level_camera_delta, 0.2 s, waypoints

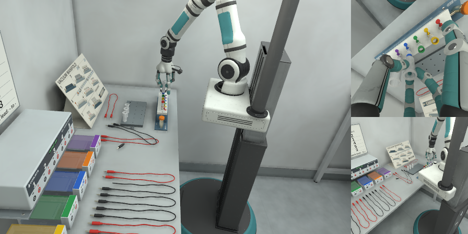R -8 662 1388, -3 100 1, -100 -3 -1, 15, tips 0 -14 144, 89 -29 145, 9 13 145, -9 13 145, -89 -29 145. Base. Camera 843, 5 53 84, 100 -9 0

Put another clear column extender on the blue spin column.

R502505498499500499485t500517490i500500500m490486491r510486491l500500500 B500500500
